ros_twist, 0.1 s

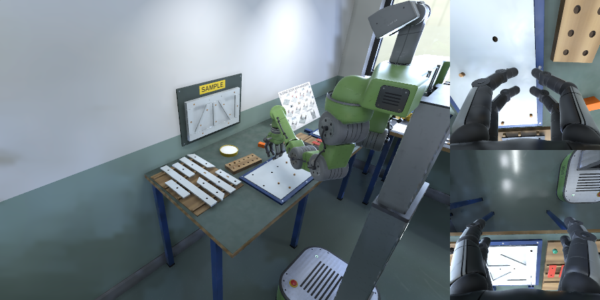R 150 -601 129, 0 0 -100, 0 100 0, 126, tips 18 -74 147, 18 74 147, -18 74 147, -18 -74 147. L 493 -47 70, 0 0 -100, 99 -12 0, 21, tips 18 18 147, 18 -19 147, -18 -17 147, -18 17 147. Base. Camera -185 959 809, 63 -59 -51, -68 -73 0

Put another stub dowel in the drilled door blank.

right_twist: {linear: {x: 0.000, y: 0.000, z: 0.000}, angular: {x: 0.00, y: 0.00, z: 0.00}}
right_gripper: {position: 0.126}
right_thumb: {thumb_x: 0.000, thumb_y: 0.000, thumb_z: 0.000}
right_index: {index_x: 0.000, index_y: 0.000, index_z: 0.000}
right_middle: {middle_x: 0.000, middle_y: 0.000, middle_z: 0.000}
right_ring: {ring_x: 0.000, ring_y: 0.000, ring_z: 0.000}
left_twist: {linear: {x: 0.124, y: 0.184, z: 0.002}, angular: {x: 0.00, y: 0.00, z: 0.00}}
left_gripper: {position: 0.018}
left_thumb: {thumb_x: 0.000, thumb_y: 0.000, thumb_z: 0.000}
left_index: {index_x: 0.000, index_y: 0.000, index_z: 0.000}
left_middle: {middle_x: 0.000, middle_y: 0.000, middle_z: 0.000}
left_ring: {ring_x: 0.000, ring_y: 0.000, ring_z: 0.000}
cmd_vel: {linear: {x: 0.000, y: 0.000}, angular: {z: 0.00}}
